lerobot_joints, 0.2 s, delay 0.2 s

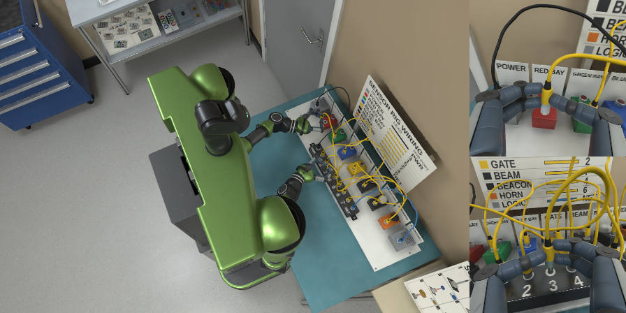R joints -54 -10 76 46 31 49, 473 40 939, 99 -14 -1, -14 -99 2, 7, tips 0 -10 124, 12 14 130, -12 14 130. L joints 22 -13 88 91 -59 -9, 560 265 958, 99 5 -14, 5 -100 -1, 6, tips 0 10 123, 12 -14 130, -12 -14 130. Torso joints 749. Base. Camera 8 -379 2434, 6 40 -92, 92 -38 -11
{"right_j1.pos": -53.7, "right_j2.pos": -9.5, "right_j3.pos": 75.7, "right_j4.pos": 45.5, "right_j5.pos": 31.0, "right_j6.pos": 48.9, "right_grip.pos": 5, "right_thumb_x.pos": 0.0, "right_thumb_y.pos": -9.9, "right_thumb_z.pos": 124.2, "right_index_x.pos": 11.5, "right_index_y.pos": 14.0, "right_index_z.pos": 130.3, "right_middle_x.pos": -11.5, "right_middle_y.pos": 14.1, "right_middle_z.pos": 130.4, "left_j1.pos": 22.0, "left_j2.pos": -12.7, "left_j3.pos": 87.6, "left_j4.pos": 91.4, "left_j5.pos": -58.7, "left_j6.pos": -8.9, "left_grip.pos": 5, "left_thumb_x.pos": 0.0, "left_thumb_y.pos": 9.7, "left_thumb_z.pos": 122.6, "left_index_x.pos": 11.5, "left_index_y.pos": -13.7, "left_index_z.pos": 130.1, "left_middle_x.pos": -11.5, "left_middle_y.pos": -13.9, "left_middle_z.pos": 130.2, "t1.pos": 748.9, "forward.pos": 0.0, "left.pos": 0.0, "turn_left.pos": 0.0}

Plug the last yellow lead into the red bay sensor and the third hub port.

{"right_j1.pos": -51.8, "right_j2.pos": -7.7, "right_j3.pos": 72.4, "right_j4.pos": 42.6, "right_j5.pos": 30.5, "right_j6.pos": 51.9, "right_grip.pos": 0, "right_thumb_x.pos": 0.0, "right_thumb_y.pos": 0.9, "right_thumb_z.pos": 117.6, "right_index_x.pos": 11.5, "right_index_y.pos": 0.9, "right_index_z.pos": 122.3, "right_middle_x.pos": -11.5, "right_middle_y.pos": 0.9, "right_middle_z.pos": 122.6, "left_j1.pos": 19.6, "left_j2.pos": -7.3, "left_j3.pos": 76.1, "left_j4.pos": 99.2, "left_j5.pos": -55.6, "left_j6.pos": -20.7, "left_grip.pos": 0, "left_thumb_x.pos": 0.0, "left_thumb_y.pos": -0.4, "left_thumb_z.pos": 116.0, "left_index_x.pos": 11.5, "left_index_y.pos": -0.7, "left_index_z.pos": 122.3, "left_middle_x.pos": -11.5, "left_middle_y.pos": -1.2, "left_middle_z.pos": 122.8, "t1.pos": 748.9, "forward.pos": 0.0, "left.pos": 0.0, "turn_left.pos": 0.0}
